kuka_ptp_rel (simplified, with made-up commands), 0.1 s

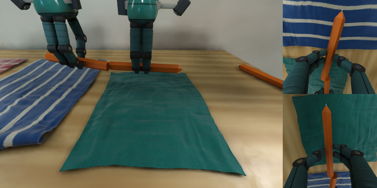R joints 102 37 -75 97 -93 86 85, 454 0 856, -2 1 -100, -100 5 2, 16, tips 0 -19 145, 12 14 146, -12 14 146. L joints 96 63 -74 110 -91 83 66, 468 160 864, 0 -1 -100, 100 -5 0, 15, tips 0 16 145, 12 -15 146, -12 -18 147. Torso joints 426. Base. Head 0 38. Camera 189 0 972, 79 0 -61, 0 -100 0

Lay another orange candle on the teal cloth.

R: PTP_REL {A1 -0.04, A2 -0.05, A3 -0.01, A4 -0.27, A5 0.03, A6 -0.02, A7 -0.23}
R: GRIP(1.4)
L: PTP_REL {A1 -0.01, A2 -0.13, A3 -0.03, A4 -0.29, A5 0.02, A6 0.00, A7 -0.18}
L: GRIP(0.4)
SET_base({forward -16.0, left -7.8, turn_left 0.01})
